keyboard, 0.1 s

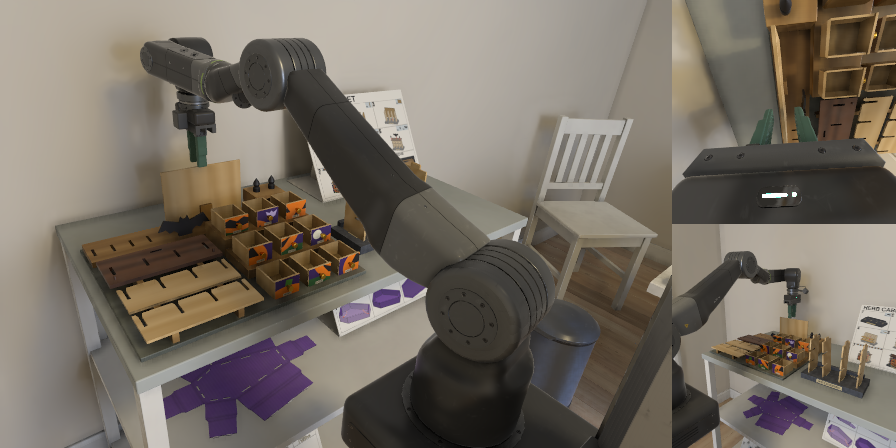R -293 368 1011, 0 100 0, 62 0 -78, 30. Base. Camera 547, 3 45 89, 100 -7 0

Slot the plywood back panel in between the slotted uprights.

> f11
